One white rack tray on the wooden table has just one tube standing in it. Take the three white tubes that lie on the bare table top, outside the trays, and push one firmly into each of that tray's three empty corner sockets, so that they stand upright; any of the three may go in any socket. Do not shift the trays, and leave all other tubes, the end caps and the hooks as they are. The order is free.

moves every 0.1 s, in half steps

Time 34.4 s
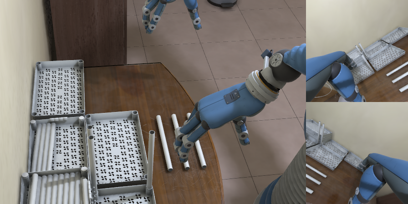C542 R531743635500600500401500485153t526483696i537667699m507668700r478668694e638644717 L554742486500600500599500515153t527517696i537333698m507332700r478331694e665613440

R504496498 L504498498
Ri499500500m500497500
Ri496500500m500469498r500484502
Ri493500499m501431477r500434490
Ri492500499m503416440r502407454
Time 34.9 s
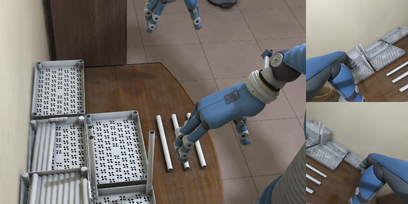C542 R531743635500600500401500485139t526483696i533666698m507629694r478640695e638644717 L554742486500600500599500515153t527517696i537333698m507332700r478331694e665613440

Ri494501499m503441434r504423417
Rm503476454r504466428
Ri499500500
Rm500498490r500500490
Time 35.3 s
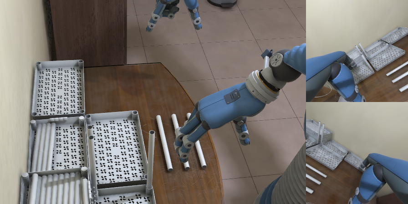C542 R531743635500600500401500485110t527482696i527668697m511571627r482564609e638644717 L554742486500600500599500515153t527517696i537333698m507332700r478331694e665613440

Rt500501500i500499500m500499493
R503498497t500509502i499491503
R505500491t500514502i499486502
R508504483t500514501i500482501
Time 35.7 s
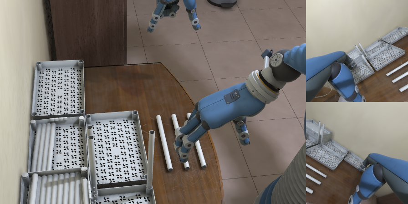C542 R531743635500600500401500485098t526490698i526658700m511570620r481564607e638644716 L554742486500600500599500515153t527517696i537333698m507332700r478331694e665613440

R511508475t500508500i500488500
R513514466i500489500
R516520458i500487500
R518526448t500503498i500488500
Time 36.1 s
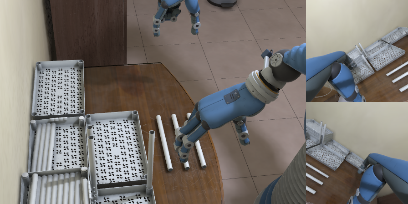C542 R532746630500600500401500485080t526499698i526640700m511570620r481564607e636642714 L554742486500600500599500515153t527517696i537333698m507332700r478331694e665613440

R521532440t500510500i500489500
R522536433t500512500i500488499e451492456
R525538429t500512500i501488495e448496453
R526540427t500511500i502488487
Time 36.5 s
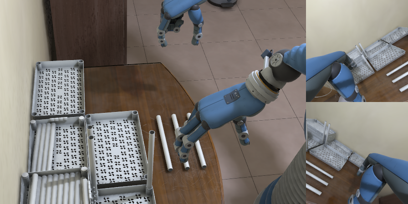C542 R535752621500600501401500485059t527511698i527623698m511570620r481564607e629640707 L554742486500600500599500515153t527517696i537333698m507332700r478331694e665613440

R527540428t500511500i504488480
R525542429t500511500i503490485
R525542429t500510496i502490493
R525544429t501510490i501491499
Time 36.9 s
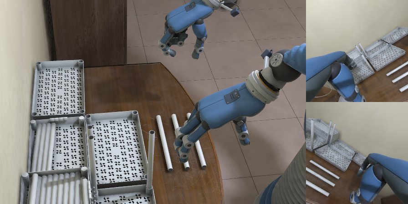C542 R539759610500600501401500485038t527525697i531608679m511570620r481564607e622639699 L554742486500600500599500515153t527517696i537333698m507332700r478331694e665613440

R525546429t502511484i500495500
R525546429t502511482i500497500
R525546429t501510488e438522442
R524546432t500509494
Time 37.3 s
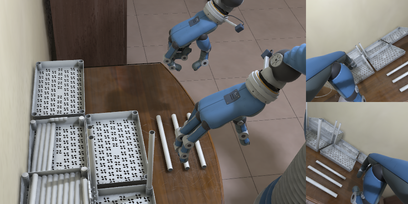C542 R542767598500600501401500485020t529540677i531602679m511570620r481564607e613640690 L554742485500600500599500515153t527517696i537333698m507332700r478331694e665613440

R524546432t500507499
R524548432t500506500i500499500
R525550434t501499499i501497499m500500499r500501499
R523550435t501500499i501495499m500500496r500501496
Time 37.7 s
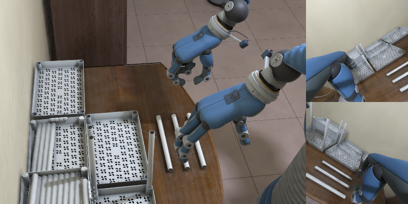C542 R546775588500600501401500485012t529547676i532601678m511570619r481564607e604643680 L554742485500600500599500515153t527517696i537333698m507332700r478331694e665612440

R523552435i500499500m500501500r500500499
R522552437t500504499i500499499m500500499r500500499
R522552437t500503501i500503501m500500503r500500502
R523554439i500502500m500500502
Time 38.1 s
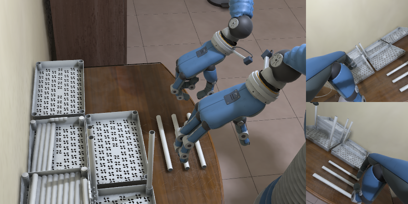C542 R548782578500600501401500485010t530548675i532599678m511570618r481565605e597648669 L554742485500600500599500515153t527517696i537333698m507332700r478331694e665612440

R523556439
R522558442
R521558444
R517556450
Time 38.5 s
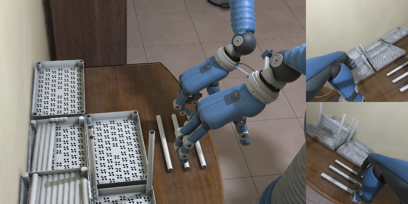C542 R552792569500600501401500485010t530549676i532601678m511570620r481565606e590655658 L554742485500600500599500515153t527517696i537333698m507332700r478331694e665612440

R515552456
R513548466
R512544473
R509538481
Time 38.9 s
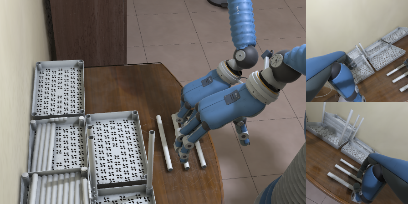C542 R554800562500600501401500485010t530549676i532601678m511570620r481565606e586662650 L554742485500600500599500515153t527517696i537333698m507332700r478331694e665612440

R508532488
R504524494
R504518498
R503510501
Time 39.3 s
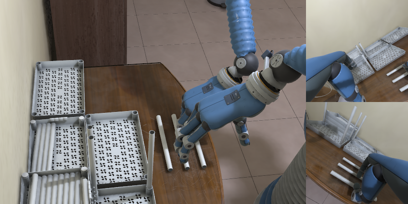C542 R555806559500600500401500485010t530549676i532601678m511570620r481565606e584666647 L554742485500600500599500515153t527517696i537333698m507332700r478331694e665612440

hold
hold
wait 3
R503496501
R503494503
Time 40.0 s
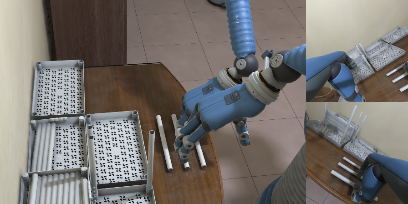C542 R555807559500600500401500485010t530549676i532601678m511570620r481565606e584666647 L554742485500600500599500515153t527517696i537333698m507332700r478331694e665612440

hold
hold
hold
R501500502
R498512501
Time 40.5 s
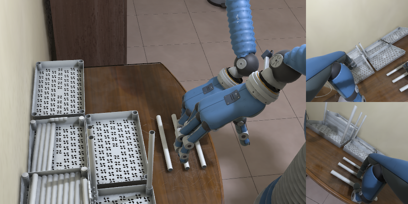C542 R555807559500600500401500485010t530549676i532601678m511570620r481565606e584666647 L554742485500600500599500515153t527517696i537333698m507332700r478331694e665612440

R496524502
R497536503
R499540503
R503538503
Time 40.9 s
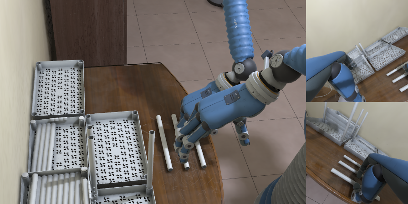C542 R554812560500600500401500485010t530549676i532601678m511570620r481565606e583670646 L554742485500600500599500515153t527517696i537333698m507332700r478331694e665612440

R505532502
R508524503
R512520503
R515518504
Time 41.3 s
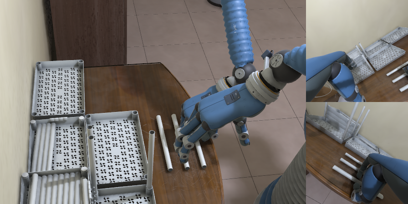C542 R555817560500600500401500485010t530549676i532601678m511570620r481565606e581674645 L554742485500600500599500515153t527517696i537333698m507332700r478331694e665612440

R515518504
R511514504
hold
Ri499500501
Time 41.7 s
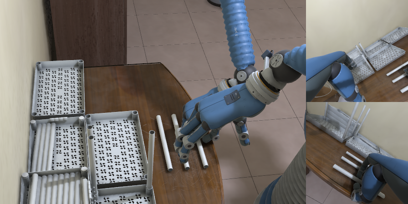C542 R556819560500600500401500485010t530549676i532601678m511570620r481565606e581676645 L554742485500600500599500515153t527517696i537333698m507332700r478331694e665612440

hold
hold
Rt499505500i500496501
hold
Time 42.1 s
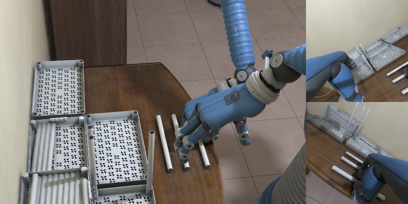C542 R556819560500600500401500485007t529552676i532599678m511570620r481565606e581676645 L554742485500600500599500515153t527517696i537333698m507332700r478331694e665612440

Rt500504500i501496501
Rt500503500i500496501
Ri500496501
Rt500503500i500496501
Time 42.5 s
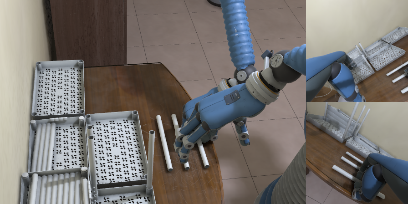C542 R556819560500600500401500485001t529555676i532594678m511570620r481565606e581676645 L554742485500600500599500515153t527517696i537333698m507332700r478331694e665612440

Rt500500499i500499500
Rt501506497i501494497m500500496r500500497
Rt502512494i502488494m500499495r500500495
Rt502515493i502486493m500499495
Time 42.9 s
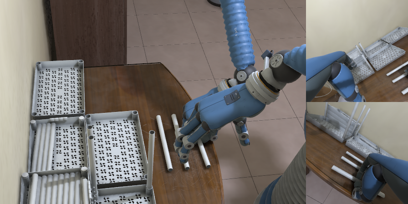C542 R557819560500600500401500485000t529556675i533592677m511569616r481565603e581677645 L554742485500600500599500515153t527517696i537333698m507332700r478331694e665612440

Rm500500495r500500495
Rt502515494i502486494m500500495r500500495
Ri503486494m500500495
Rm500500495r500501496
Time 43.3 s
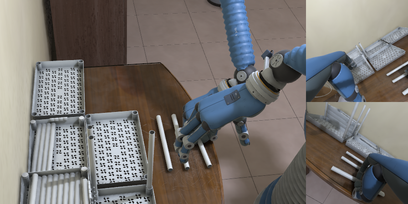C542 R557819560500600500401500485000t529557675i533591677m511569609r481565597e581676645 L554742485500600500599500515153t527517696i537333698m507332700r478331694e665612440

Rm500500495r500501496
Rm500500495r500501496
R503498501m500501496r500501496
R503490501
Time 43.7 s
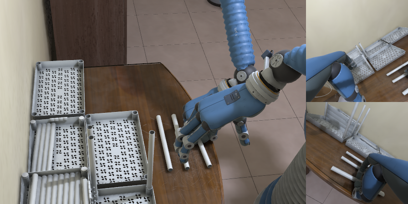C542 R557819560500600500401500485000t529557675i534591677m511570603r481567592e581676645 L554742485500600500599500515153t527517696i537333698m507332700r478331694e665612440

R503476501m500502498r500502498
R500450500497500499500
R497422497493502499500
R488396492482506495500
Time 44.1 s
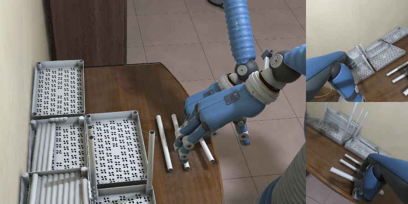C542 R556812560500600498401500486000t529557675i534591678m511572602r481568590e582672647 L554742485500600500599500515153t527517696i537333698m507332700r478331694e665612440

R479380483472510491500
R467378476462512489500
R458386466455514488500
R451398461452514487500
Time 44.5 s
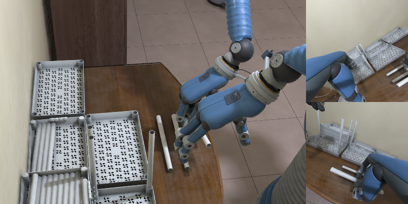C542 R553796555505598481400503491000t529557675i534591678m511572602r481568590e587664661 L554742485500600500599500515153t527517696i537333698m507332700r478331694e665612440

R448410458450516488500
R446420459450516488500
R445426461450516488500
R444434464450516488500t504515494m500500499
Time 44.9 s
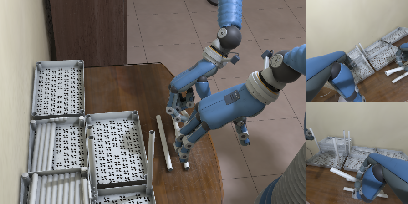C542 R543781546510588453401510499000t529557675i534591678m511572602r481568590e590667673 L554742485500600500599500515153t527517696i537333698m507332700r478331694e665612440

R443440467451516489500
R444446468451516489500
R444452473451518489500
R445458475451518489500
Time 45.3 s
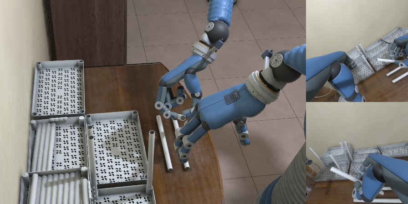C542 R534771539510572432402517503000t529557675i534591678m511572601r481568590e591675681 L554742485500600500599500515153t527517696i537333698m507332700r478331694e665612440

R445462477450518488500
R444468479449518488500
R445474481449518488500
R447480485449518490500
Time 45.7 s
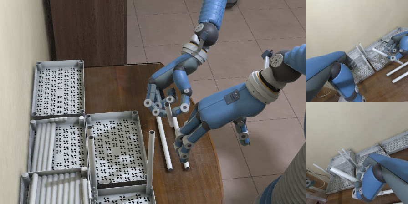C542 R525765534508551415404526506000t529557675i534591678m511572601r481568590e591689687 L554742485500600500599500515153t527517696i537333698m507332700r478331694e665612440

R448484487451518489500
R450490488451518489500
R450494488450518488500
R451502489450518488500
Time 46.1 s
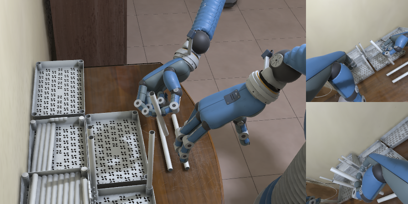C542 R516762531503528404406534506000t529557675i534591678m511572601r481568590e592709689 L554742485500600500599500515153t527517696i537333698m507332700r478331694e665612440

R452506487450518488500
R448516469456518489500
R444522444461516491500e519684421
R442530417473512493500e509668390
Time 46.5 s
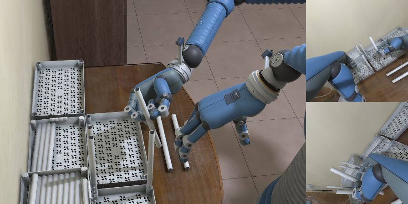C542 R507762525498505400409541504000t529557675i534591678m511572601r481568590e595732685 L554742486500600500599500515153t527517696i537333698m507332700r478331694e665612440

R445538400e503644371
R455546406e504616373
R468552420e508596387
R480548447e516580416
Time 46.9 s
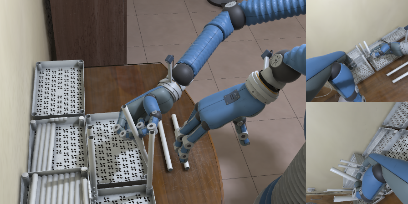C542 R500768512497501400409542503000t529557675i534591678m511572601r481568590e595749668 L554742485500600500599500515153t527517696i537333698m507332700r478331694e665612440

R493542470e517564442
R499530487t505515494i502486492e516546462
R504518494500504500500e510528478
Re504514485
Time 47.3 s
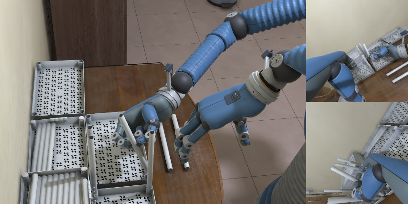C542 R498774509495500400410542505000t530557675i534591678m511572601r481568590e597757662 L554742485500600500599500515153t527517696i537333698m507332700r478331694e665612440

R502500499
R502498499500502500500
hold
R504498500
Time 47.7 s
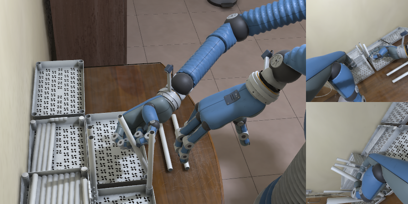C542 R498774508494500400410542505000t530557675i534591678m511572601r481568590e598759661 L554742485500600500599500515153t527517696i537333698m507332700r478331694e665612440

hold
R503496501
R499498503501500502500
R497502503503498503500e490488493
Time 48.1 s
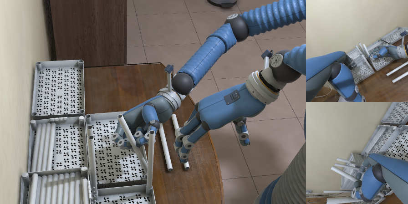C542 R498774508494501400409542506000t530557675i534591678m511572601r481568590e598759661 L554742485500600500599500515153t527517696i537333698m507332700r478331694e665612440

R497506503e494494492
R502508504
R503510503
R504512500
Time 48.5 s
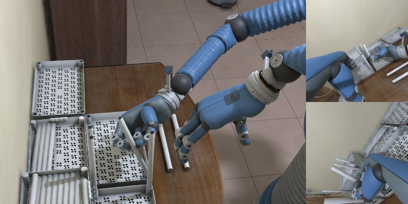C542 R498776509495502400409541505000t530557675i534591678m511572601r481568590e598759661 L554742485500600500599500515153t527517696i537333698m507332700r478331694e665612440

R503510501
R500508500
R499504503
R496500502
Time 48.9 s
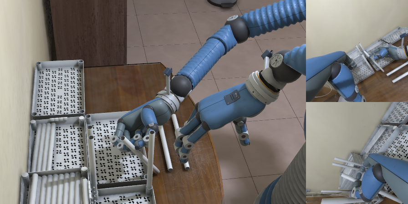C542 R498778509495502400409541505000t532558676i534591677m511572601r481568590e598760660 L554742485500600500599500515153t527517696i537333698m507332700r478331694e665612440

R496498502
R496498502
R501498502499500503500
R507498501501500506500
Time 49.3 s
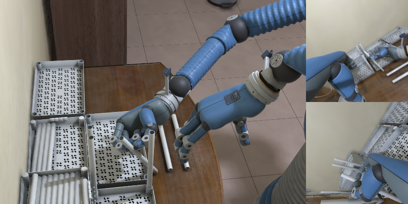C542 R497778509495502400409541505000t532558676i534591677m511572601r481568590e598759660 L554742485500600500599500515153t527517696i537333698m507332700r478331694e665612440

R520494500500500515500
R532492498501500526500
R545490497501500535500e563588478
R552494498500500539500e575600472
